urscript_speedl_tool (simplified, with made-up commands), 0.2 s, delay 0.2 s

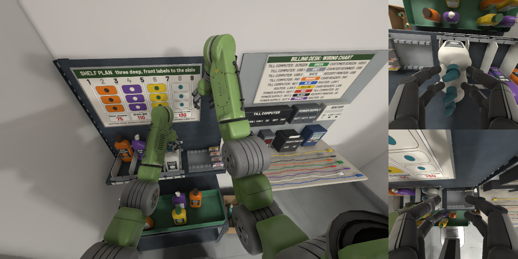R 48 305 536, -10 91 39, 99 6 11, 45, tips 18 -30 147, 18 30 146, -18 30 147, -18 -30 147. L -141 563 499, -2 98 18, -99 0 -15, 47, tips 19 32 147, 18 -31 147, -18 -25 147, -18 24 147. Base. Camera 1691, 0 65 76, 100 0 0

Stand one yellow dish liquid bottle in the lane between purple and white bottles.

right: speedl(in_tool([0.002, 0.000, 0.002, 0.00, 0.00, 0.00]), a=5)
right: rq_move(165)
right: set_thumb([0.000, 0.000, 0.000])
right: set_index([0.000, 0.000, 0.000])
right: set_middle([0.000, 0.000, 0.000])
right: set_ring([0.000, 0.000, 0.000])
left: speedl(in_tool([0.072, 0.003, -0.024, 0.00, 0.00, 0.00]), a=5)
left: rq_move(166)
left: set_thumb([0.000, -0.006, 0.001])
left: set_index([0.000, 0.000, 0.000])
left: set_middle([0.000, 0.000, 0.000])
left: set_ring([0.000, 0.000, 0.000])
set_base([0.000, 0.000, 0.00])
